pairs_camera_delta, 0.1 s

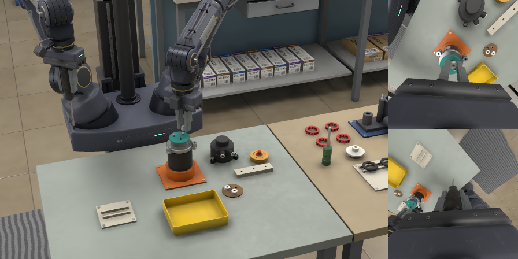R -357 -121 1790, 2 86 52, -91 -20 37, 29. L -30 -11 1893, 2 85 52, 81 29 -51, 17. Base. Camera 1146, -2 -85 -52

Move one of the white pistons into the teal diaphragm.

R: position x=+0 y=+0 z=+0 grip=-10 | L: position x=-4 y=+4 z=+4 rotation rx=+0.2 ry=-0.1 rz=+0.2 grip=-5 | base forward=+0 left=+0 turn_left=+0.0
